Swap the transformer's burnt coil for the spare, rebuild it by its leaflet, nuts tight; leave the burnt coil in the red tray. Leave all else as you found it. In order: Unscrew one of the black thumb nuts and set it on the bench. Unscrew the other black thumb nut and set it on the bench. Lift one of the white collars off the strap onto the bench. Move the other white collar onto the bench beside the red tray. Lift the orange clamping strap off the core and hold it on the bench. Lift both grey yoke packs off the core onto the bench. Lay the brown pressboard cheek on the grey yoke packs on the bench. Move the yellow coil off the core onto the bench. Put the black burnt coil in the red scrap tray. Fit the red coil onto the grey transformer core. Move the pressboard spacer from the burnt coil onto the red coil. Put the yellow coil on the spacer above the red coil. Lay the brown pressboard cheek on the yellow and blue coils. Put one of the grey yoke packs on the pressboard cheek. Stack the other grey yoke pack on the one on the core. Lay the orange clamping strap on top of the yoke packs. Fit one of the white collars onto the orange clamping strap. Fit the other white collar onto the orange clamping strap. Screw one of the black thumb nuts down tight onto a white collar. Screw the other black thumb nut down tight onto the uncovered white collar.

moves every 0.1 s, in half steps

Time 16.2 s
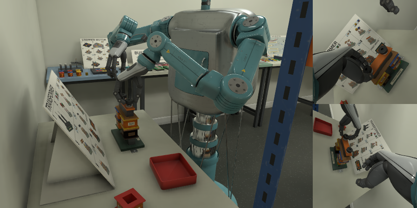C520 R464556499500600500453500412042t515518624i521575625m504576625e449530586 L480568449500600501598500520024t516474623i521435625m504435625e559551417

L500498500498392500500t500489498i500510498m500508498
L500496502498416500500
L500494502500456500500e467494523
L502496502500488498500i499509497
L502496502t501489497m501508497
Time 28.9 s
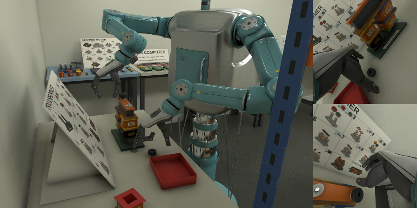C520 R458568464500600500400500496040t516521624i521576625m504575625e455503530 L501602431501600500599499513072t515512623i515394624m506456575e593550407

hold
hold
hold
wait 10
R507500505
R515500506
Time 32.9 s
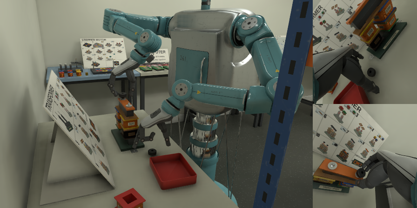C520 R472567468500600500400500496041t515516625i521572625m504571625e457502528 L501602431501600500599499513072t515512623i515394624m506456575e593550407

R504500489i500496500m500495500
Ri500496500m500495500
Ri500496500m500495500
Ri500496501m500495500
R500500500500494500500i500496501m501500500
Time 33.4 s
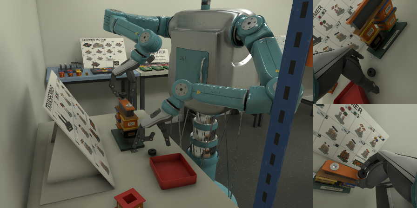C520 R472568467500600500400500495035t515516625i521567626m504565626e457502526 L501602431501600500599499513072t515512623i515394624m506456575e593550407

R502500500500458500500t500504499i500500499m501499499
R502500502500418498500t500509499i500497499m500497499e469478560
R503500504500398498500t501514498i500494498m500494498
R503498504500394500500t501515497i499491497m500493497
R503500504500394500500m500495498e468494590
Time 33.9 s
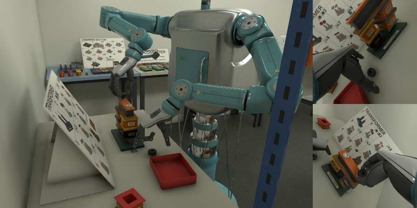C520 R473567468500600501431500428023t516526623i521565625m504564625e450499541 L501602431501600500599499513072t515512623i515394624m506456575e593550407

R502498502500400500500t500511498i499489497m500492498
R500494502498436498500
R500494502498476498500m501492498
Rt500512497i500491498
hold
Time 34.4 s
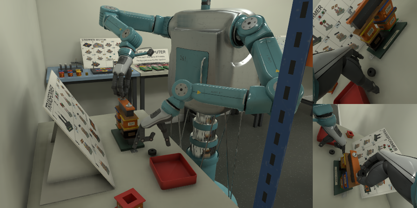C520 R473567468500600499464499407023t516526624i521564625m504563626e447498553 L501602431501600500599499513072t515512623i515394624m506456575e593550407

hold
hold
hold
hold
hold
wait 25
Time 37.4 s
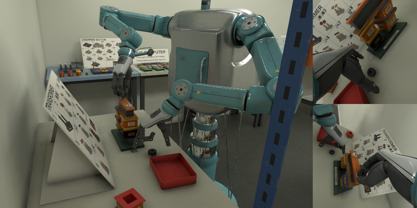C520 R473567468500600499463499407023t516526624i521564625m504563626e447498553 L501602431501600500599499513072t515512623i515394624m506456575e593550407

R500478502 L500474500
R495460507502504500500 L500446500
R469476523504514497500e500480524 L500418500
R446512543505526495500e493498544 L500404500
R432536554505532495500 L498398500500502500500
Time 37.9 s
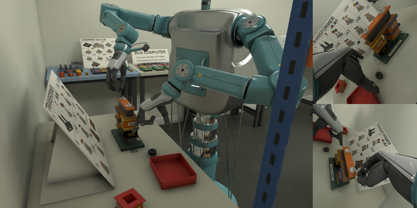C520 R466564474502600502452502412023t516525624i521563625m504562626e446495558 L501584431501600500599499513072t515512623i515394624m506456575e591545404

R434548553505532495500 L496402503500504500500t500492502i500503501
R448564541504526497500 L491420508500510500500t500486502i500508502
R468580527504516497500 L484440515500518500500t500485500i500511502
R484596513502508500500e495550497 L475464520500526500500t500488495i500512500
R494602503e498556486 L468480525500532500500t500490490i500511495
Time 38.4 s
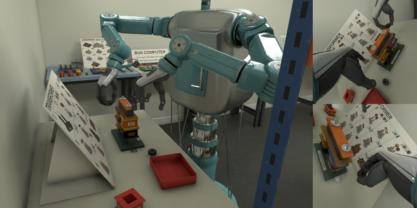C520 R456584482505600504439506421023t516525624i521563625m504562626e445506565 L497568435501600499600499498047t515494622i515408625m506456575e585538401

R500606500e501564482 L464490528502536500500t501489484i500510490
R502602500e503562483 L464490528502536500500t501490487i501512483
R502584500e506552485 L464490528500536500500t501488491i501511487
R500564500e506540489 L464490528500536502500t501490496i501510492
R500542500 L464492528500536502500t500498499i500501498
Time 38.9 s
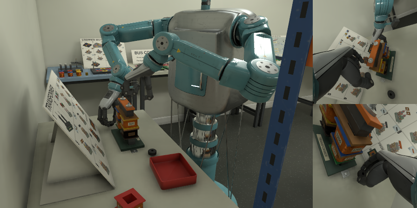C520 R456606482505600504439506421023t516525624i521563625m504562626e446520560 L487565442500600500594500466022t517478607i516426608m506456575e573537403

R500526500t500510498i499494498m500495498 L464492528500536500500t500498499i500503498m500500498
R500512500t500503499i500498499m500498499 L464492528500536500500t500499500i501504500m500500499
Rt500499500i500501500m500501500 L468496527500532502500m501500500
Rt500499500m500502500 L481512517500522502500i500503501m500500501
Rt500499500i500502500m500502500 L491526508500510500500t500499499i500502499
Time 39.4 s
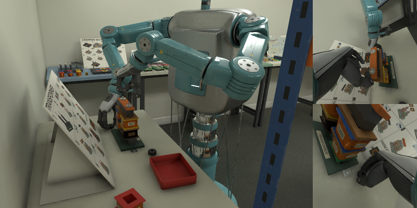C520 R456608482504600504439506421026t516523624i521565625m504564626e446523560 L480566448500600500582500442019t517477606i517430608m506456574e562537407

Rt500498500i500503500m500503500 L498522502t500495499i500505498m500500497
Rt500494500i500508500m500507500 L500508500t500501500i500501500m500500501
Rt500492500i500509500m500511500 L500502500t500498500i500503500m500500499
Rt500495500 Lt500501501i499498501m500500502
Rt500499500
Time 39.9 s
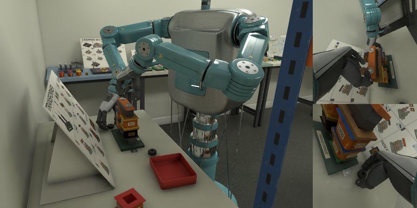C520 R456608482504600504439506421043t516516624i522574625m504575626e446523560 L480568448500600500581500442015t517475606i517432607m506457574e562538407

Rt500502500
Li500499500
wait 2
L500512498
L502526498
L502530500
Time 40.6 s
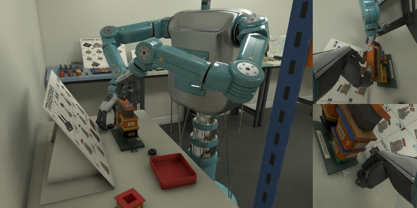C520 R456608482504600504439506421042t516518624i522575625m504575626e446523560 L480571448500600500581500442017t517475607i517431608m506456574e563539408

L500524500
L500520500
L500516500
L500510500
hold
hold
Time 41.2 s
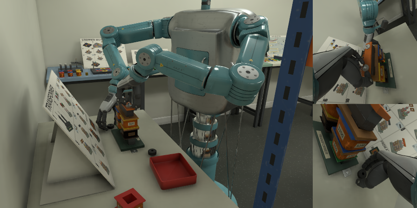C520 R456608482504600504439506421042t516518624i522575625m504575626e446523560 L480575448500600500581500442017t517475607i517431607m506456574e564541408

Lt501497500i500502501
Lt501495500i500504501
hold
Li500505500
Lt500498500i501505500
Li501505500
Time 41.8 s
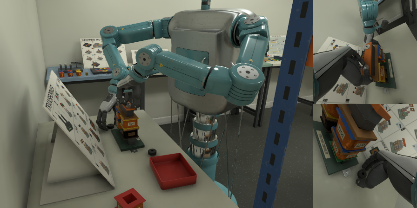C520 R456608482504600504439506421042t516518624i522575625m504575626e446523560 L480575448500600500581500442009t518470607i518436607m506456574e564541408

Lt500502500i500500501
Lt500500499i500501499m500500498
Li500501499m500500497
L502496500t500498499i500503499m500500497
L500488500m500500497
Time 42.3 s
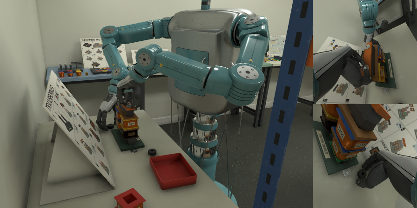C520 R456608482504600504439506421042t516518624i522575625m504575626e446523560 L480575448500600500581500442008t518470606i518437607m506456572e564541408

L500484498m500500497
L500484500t500498499i500503499m500500497
L500490500m500500497
Li501504499m500500497
hold
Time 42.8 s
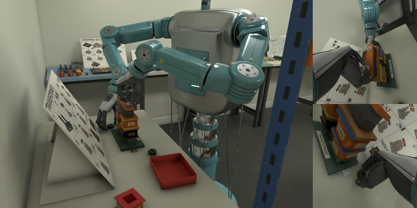C520 R456608482504600504439506421042t516518624i522575625m504575626e446523560 L480572448500600500581500442008t518470606i518438608m506456567e563540408

Li501503499
Lt500499499m500500501
L500496500
L500488500
L508480511
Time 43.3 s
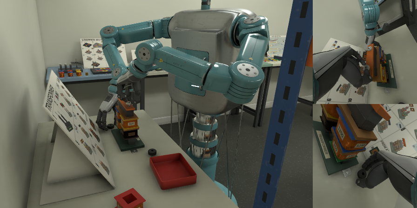C520 R456608482504600504439506421042t516518624i522575625m504575626e446523560 L480571448500600500581500442007t518469606i518438608m506456567e563540408

L521474531500496500500
L534472549500494500500
L542476562500490500500e505494495
L540500562500490500500
L535538551502490500500
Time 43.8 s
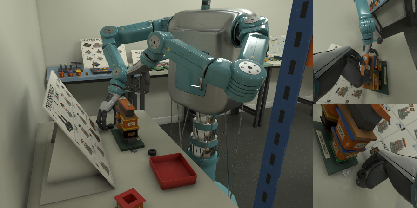C520 R456608482504600504439506421042t516518624i522575625m504575626e446523560 L488566460500600499585500447007t518469606i518438608m506456567e564539407

L529572542502490500500
L524592535500488500500i500504498
L522600533500488500500
L521604531500490500500
L521602531500490500500
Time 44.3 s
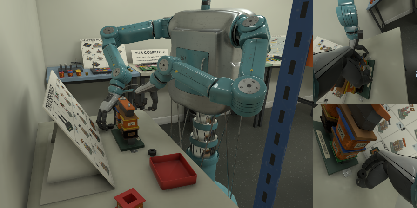C520 R456608482504600504439506421042t516518624i522575625m504575626e446523560 L495589470500600500590500456008t518470606i518438608m506456567e571552412

L521600531500490500500i501503498
L516592526500492500500
L510576515
L503556504500498500500
L500536500
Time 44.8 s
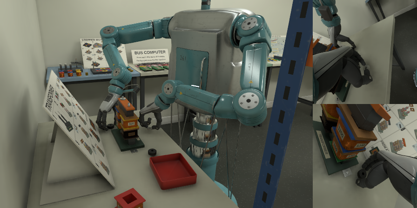C520 R456608482504600504439506421042t516518624i522575625m504575626e446523560 L498611475500600500592500461008t518470606i518438608m506456567e577563419

L500520500t500499500i500502500
Lt501500500i500501500
Lt500501500i500499500
Lt500502500i500498500
Lt500503500i500497500
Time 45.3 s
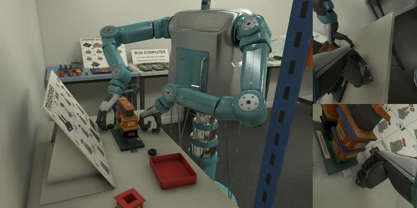C520 R456608482504600504439506421042t516518624i522575625m504575626e446523560 L498613475500600500592500461009t518471606i518437608m506456567e577564420

Lt499507501i499493500m500500502
Lt499505500m500500504
Li499495500m500500505
Lm500500504
Lm500500503
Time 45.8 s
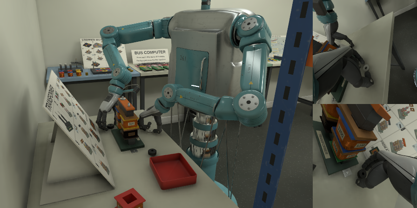C520 R456608482504600504439506421042t516518624i522575625m504575626e446523560 L498613475500600500592500461018t517476607i517430608m506456573e577564420

hold
hold
L500480500
L500458500e490484485
L500436500e483478481
L500424498e481476481
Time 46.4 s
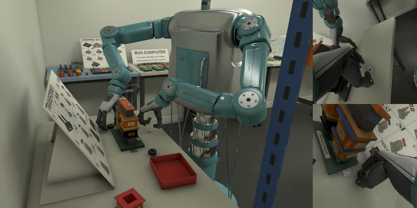C520 R456608482504600504439506421042t516518624i522575625m504575626e446523560 L498605475500600500592500461018t517476607i517429608m506456574e575561418

L500410500e475472482
L500402500e469466483
L498398500e463462484
L498396500e459458484
L498398500
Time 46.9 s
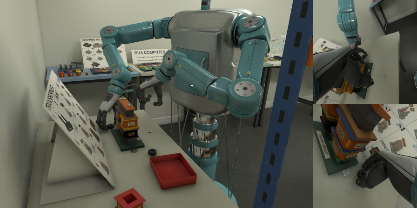C520 R456608482504600504439506421042t516518624i522575625m504575626e446523560 L498580475500600500592500461018t517476607i517429608m506456574e567552413

L494404499500502500500t500499500i500501500
L477422494500506500500
L455444487500510500500
L430474481500516500500
L411494476500522500500
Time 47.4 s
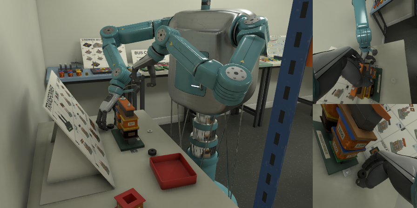C520 R456608482504600504439506421042t516518624i522575625m504575626e446523560 L489563473500600500589500455017t517476606i517430608m506456574e556542412

L404506473500524500500
L413510476500522500500
L443522483500514502500
L474532492
L493526497
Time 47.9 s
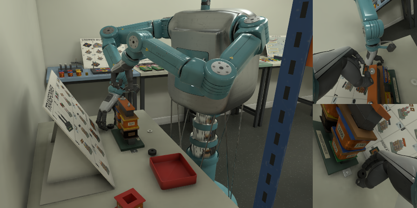C520 R456608482504600504439506421042t516518624i522575625m504575626e446523560 L472567468500600500581500442017t517476606i517430608m506456574e549541417

hold
L500500500500500500500
hold
hold
L502514500
L504526501
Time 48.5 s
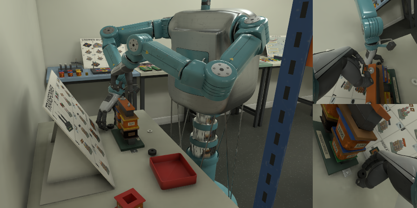C520 R456608482504600504439506421042t516518624i522575625m504575626e446523560 L472569468500600500581500442017t517476606i517430608m506456574e549542417

L504530501
L502526500
L500522500
L500518500
hold
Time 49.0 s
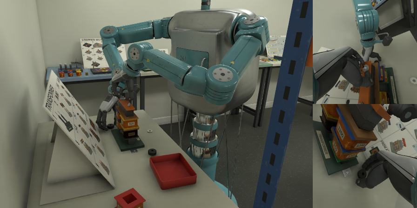C520 R456608482504600504439506421042t516518624i522575625m504575626e446523560 L472575468500600500581500442017t517476606i517431608m506456574e551545418

hold
Lt500498500i500502500
Lt500496500i500505500
hold
Lt500496500i500504501
Li500504501
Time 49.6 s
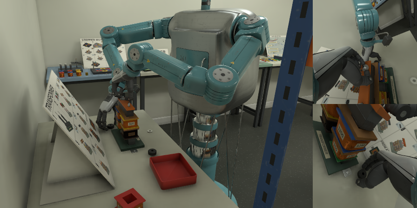C520 R456608482504600504439506421042t516518624i522575625m504575626e446523560 L472575468500600500581500442010t517471606i518436607m506456574e551545418

Li500504500
Lt500498500i500505500
Lt500501499i500501499
Lt500499499i500502499m500500497
L502498498
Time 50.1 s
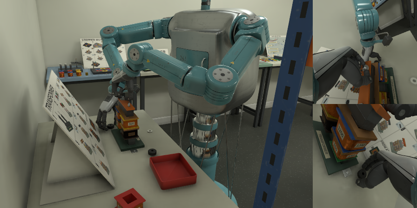C520 R456608482504600504439506421042t516518624i522575625m504575626e446523560 L472575468500600500581500442009t517471606i518438607m506456572e551545418

L502490498t501497499i501503499m500500497
L500484500m500500497
L500482500t500499500m500500497
Li500503499m500500497
hold
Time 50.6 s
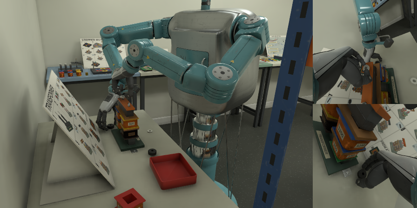C520 R456608482504600504439506421042t516518624i522575625m504575626e446523560 L472572468500600500581500442008t517470606i518438608m506456568e550543417

Lt500500499
hold
hold
L500492500
R500496500 L501484496
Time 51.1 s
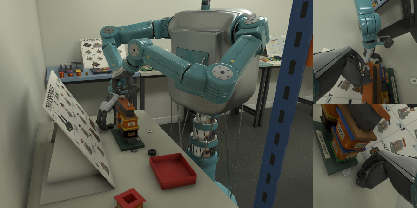C520 R456608482504600504439506421042t516518624i522575625m504575626e446523560 L472571468500600500581500442008t517470606i518438608m506456567e550543417

R500478500 L508480472500498500500
R502456500t499499500i500502500m500501499 L513482445500496500500
R505434493500506500500 L520478420500494500500
R510418488500512500500m500501500e497452492 L523478403500492500500
R517406479498518502500e498446478 L524480397500492500500
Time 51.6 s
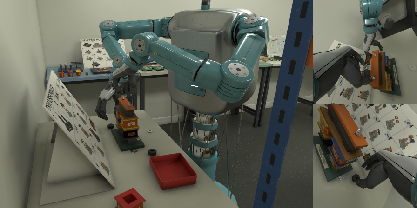C520 R457593480504600503434505425044t515518624i522577625m504577625e445516560 L476566450500600500584500446008t517470606i518438608m506456567e558540411

R524400474499522504500e501448469 L524490399500492500500
R526398472499526504500e506450461 L523510405500492500500
R525396470499526504500e511446454 L520530412500492500500
R525398470499526504500e514444451 L520552420500492498500
R527406469499526504500e520448446 L518572426498492498500
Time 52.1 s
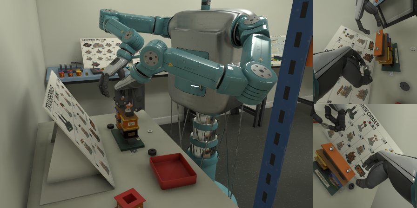C520 R464566473501600500419501442044t515518624i522577625m504577625e447502550 L482573426500600501588500452008t517470606i518438608m506456567e570540405

R534432462498526502500e524462437 L515582431498492500500
R541466453498524502500e532482422 L515586433500492500500
R549506441499524504500e541506404 L515588433500492500500
R551536439499524504500e547524401 L517590432500492500500
R537548455498516502500 L515590433498492500500
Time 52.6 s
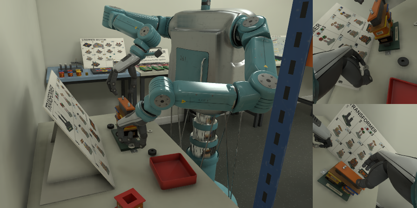C520 R475564459498600499408498461044t515518624i522577625m504577625e456499529 L486596408500600501591500458008t517470606i518438608m506456567e577546406

R519546479 L514586437498492500500
R505528495 L510576460498494500500t500498500i500503499
R500510500500500500500 L505564481i501504499
L501546494
L500528498t500499499i500502499
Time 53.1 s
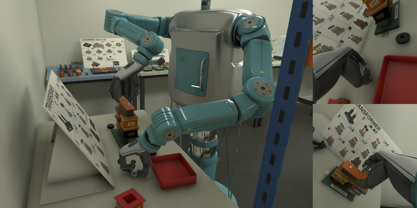C520 R477569458498600499407497462044t515518624i522577625m504577625e458503525 L488612401500600500592500461008t517470607i518438608m506456567e576552410

Li500501499
L500504502t500501500i500499500
Lt500502500i500498500
Lt500503500i500497500
Lt499503500i499496500
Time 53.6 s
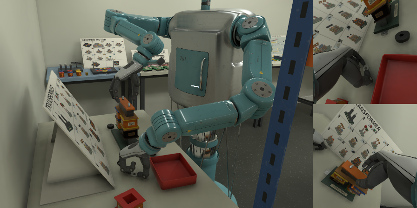C520 R476569458498600499408497462044t515518624i522577625m504577625e458503525 L488613401500600500592500461011t517472607i518436608m506456567e576552410

Lt499505500i499493500m500500503
Lm500500505
Lm500500505
Lm500500504
L500496500
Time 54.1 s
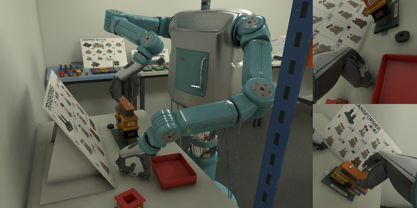C520 R476569458498600499408497462044t515518624i522577625m504577625e458503525 L488613401500600500592500461019t516477607i517430608m506457573e576552410

L500478500
L500454500
L505430503500498500500e521470478
L511414506e528464473
L518402511500496500500e534462472
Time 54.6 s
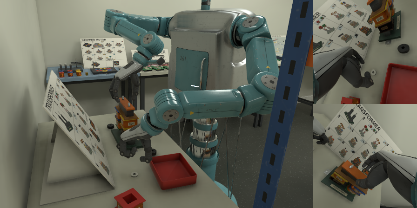C520 R476569458498600499408497462044t515518624i522577625m504577625e458503525 L490597402500600499593500462019t516477607i517430608m506457574e579547406

L525394514502496500500e534460474
R500500500 L527390516502496500500
L527390516502494500500
L525392516500494500500
L525392516500496500500
